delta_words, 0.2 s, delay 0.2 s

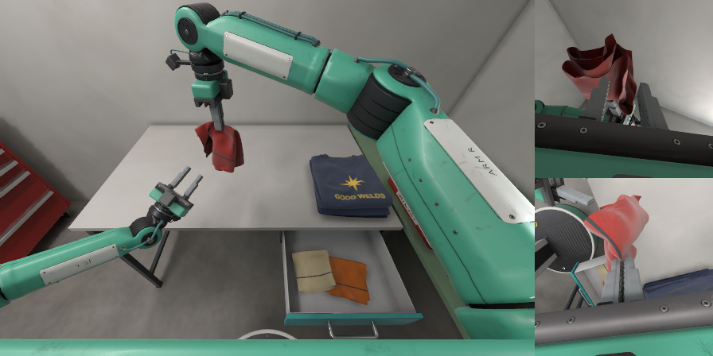R -128 272 473, 0 100 0, 16 0 99, 3. L -228 422 434, 56 -40 72, -82 -38 42, 35. Base. Head 0 45. Camera 1469, 0 71 70, 100 0 0

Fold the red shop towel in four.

R away 1 tipaway 0 close 3 L right 0 B500500500 E500500
